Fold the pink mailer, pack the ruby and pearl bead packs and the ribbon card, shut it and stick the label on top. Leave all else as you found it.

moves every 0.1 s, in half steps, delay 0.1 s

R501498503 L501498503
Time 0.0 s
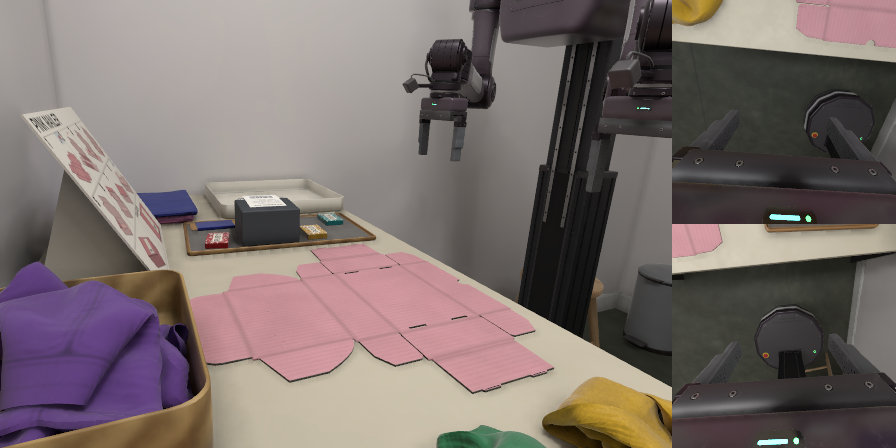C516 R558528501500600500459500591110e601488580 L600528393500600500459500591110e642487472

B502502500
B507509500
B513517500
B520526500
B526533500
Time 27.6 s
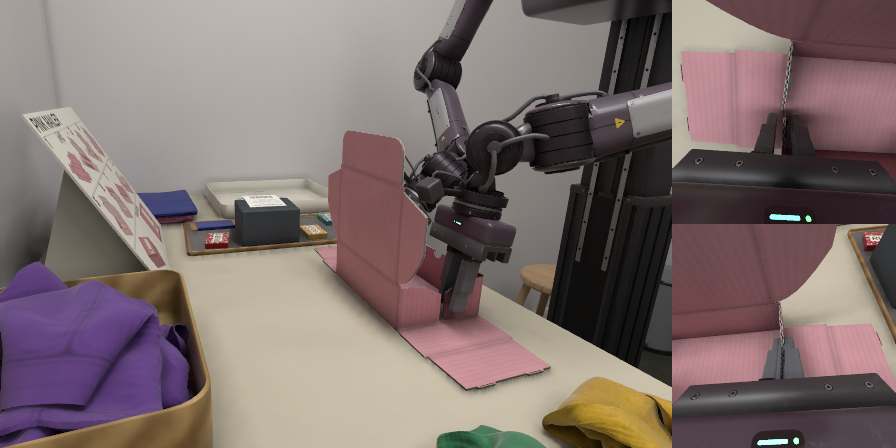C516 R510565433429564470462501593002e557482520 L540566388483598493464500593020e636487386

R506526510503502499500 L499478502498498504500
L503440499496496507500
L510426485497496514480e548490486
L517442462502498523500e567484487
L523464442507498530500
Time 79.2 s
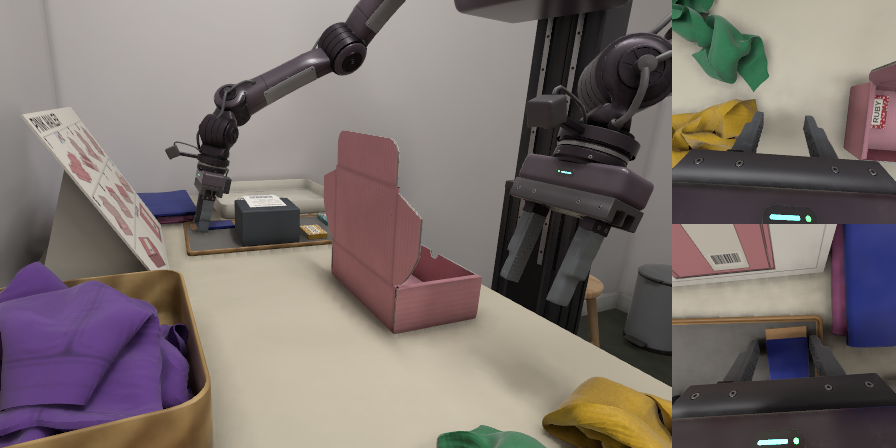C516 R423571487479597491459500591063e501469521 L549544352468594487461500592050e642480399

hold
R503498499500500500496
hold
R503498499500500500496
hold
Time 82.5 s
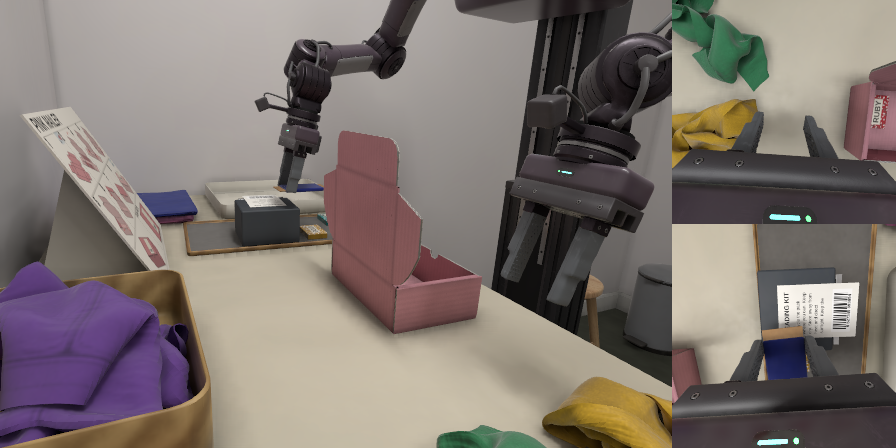C516 R476544473479597491461500592052e528469546 L549544352468594487461500592050e642480399

R601502464
R597502455
R586502443
R572502429
R557502415
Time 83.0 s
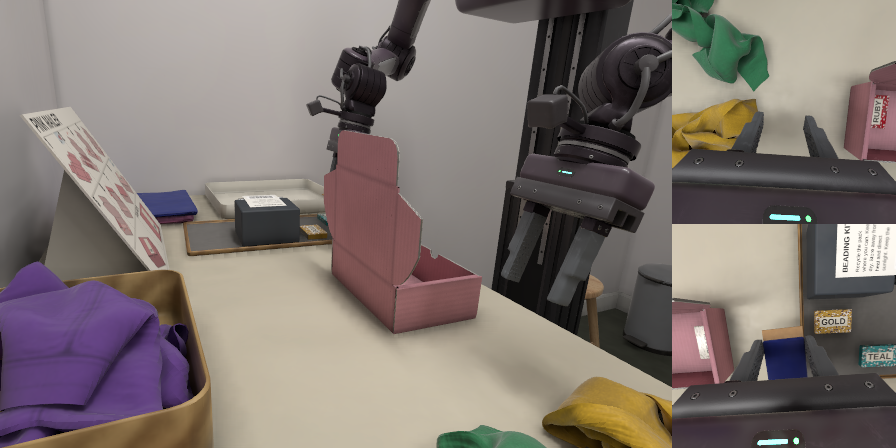C516 R502545460479597491461500592052e535470547 L550544352468594487461500592050e642480399

R546502407
R533502400
R527502399
R525500398498502499500
R525502398
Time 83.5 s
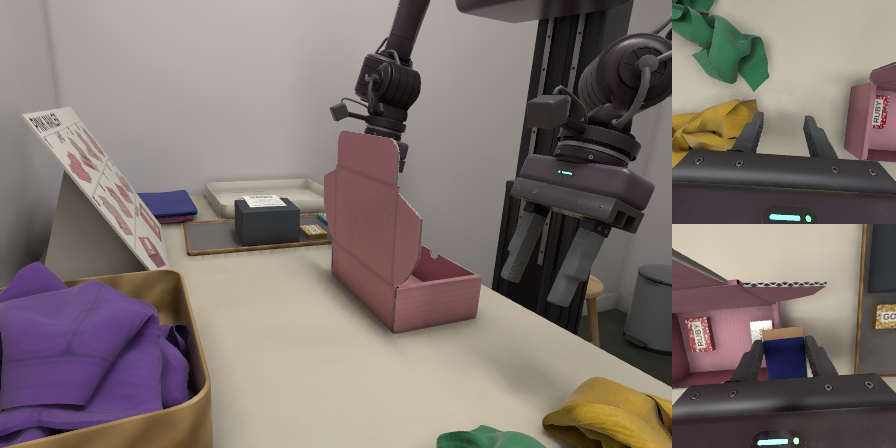C516 R513546430479597491461500592052e530483523 L549544352468594487461500592050e642480399

R524506400
R521514407
R514542438e473500430
R508570471
R503584495
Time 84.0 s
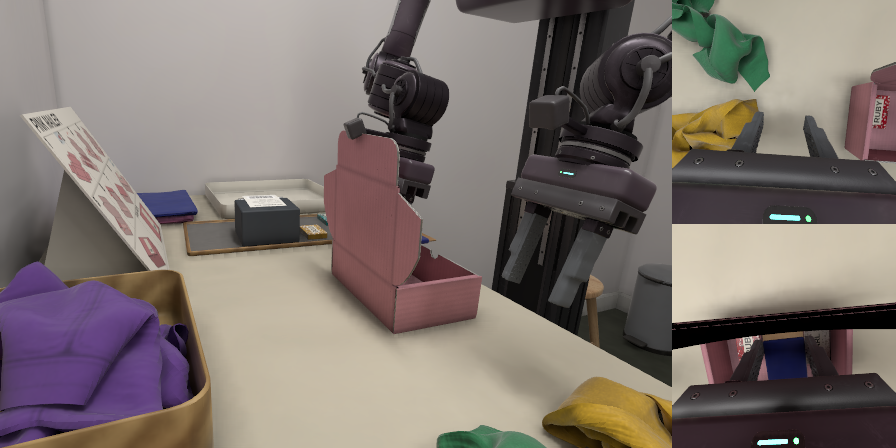C516 R517555409479597492462500592052e524485501 L550544352468594487461500592050e642480399

R500582504
R500566504
R501544503500500500510
R501520503500500500508
R501504503
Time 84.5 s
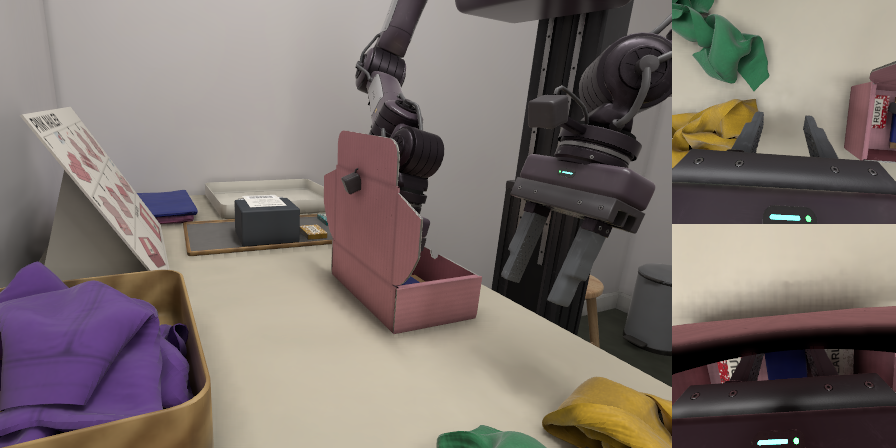C516 R517571409479597491462500592052e522484497 L550544352468594487461500592050e642480399

hold
hold
hold
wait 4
R500500504
hold
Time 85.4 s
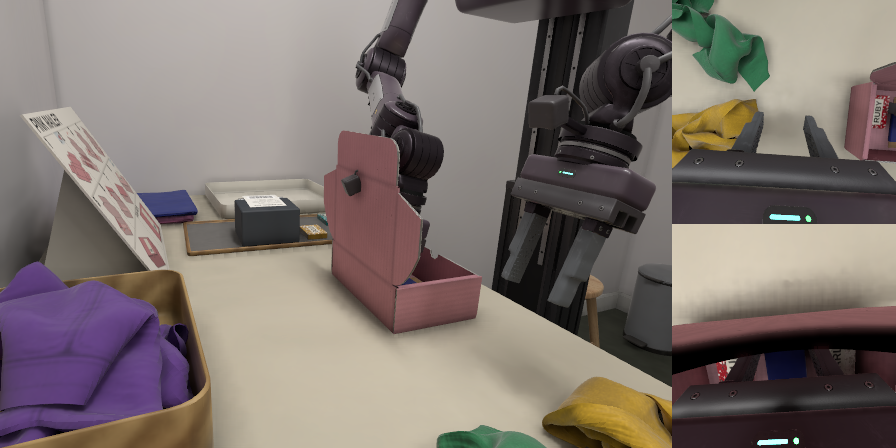C516 R517571409479597491462500592060e522484497 L550544352468594487461500592050e642480399

hold
hold
R504464502
R505426503
R503414504
